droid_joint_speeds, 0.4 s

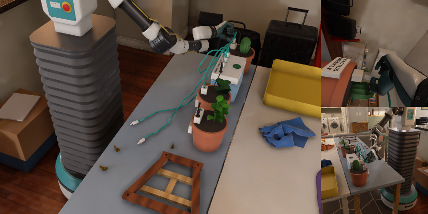R joints -2 46 62 -72 -22 61, 447 -661 990, 23 -91 -34, 96 15 24, 14, tips 17 27 106, 17 68 108, 6 44 75, -10 41 66, -22 39 59. Torso joints 451. Base. Camera -1251 -876 1844, 73 27 -63, 37 -93 2

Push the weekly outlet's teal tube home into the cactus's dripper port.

[-0.02, -0.01, 0.12, 0.43, -0.02, -0.54, 0.87, -0.003, -0.003, 0.000, 0.003, -0.022, 0.000, 0.000, 0.000, 0.000, 0.000, 0.000, 0.000, 0.000, 0.000, 0.000, 0.000, 0.000, 0.000, 0.000]
